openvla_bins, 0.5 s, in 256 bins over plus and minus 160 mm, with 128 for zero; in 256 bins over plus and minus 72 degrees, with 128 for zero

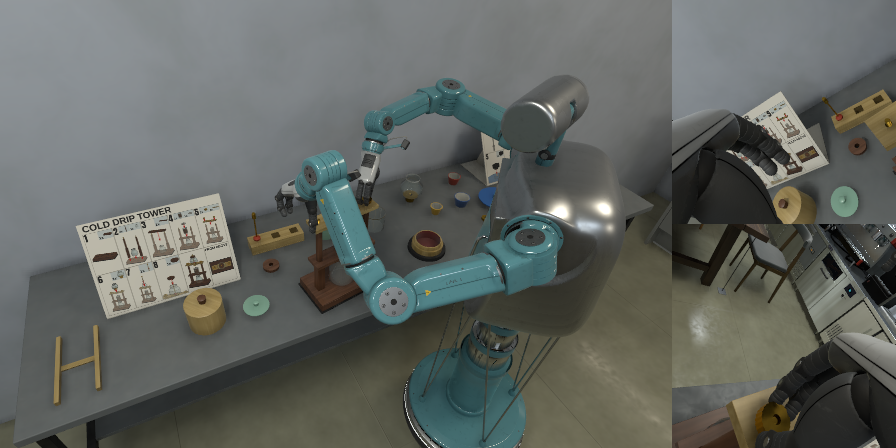R 93 -77 1277, -2 75 66, -40 60 -70, 21, tips 15 28 124, 22 65 125, 4 63 125. L -86 -13 1016, -1 75 66, 70 48 -54, 74, tips 15 -2 124, 21 -91 126, 4 -91 125. Base. Camera 1104, 2 -76 -65

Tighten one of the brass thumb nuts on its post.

128 128 128 126 170 165 17 128 128 128 128 128 128 128 128 128 128 128 128 128 128 128 198 128 128 128 128 128 128 128 128 128 128 128 128
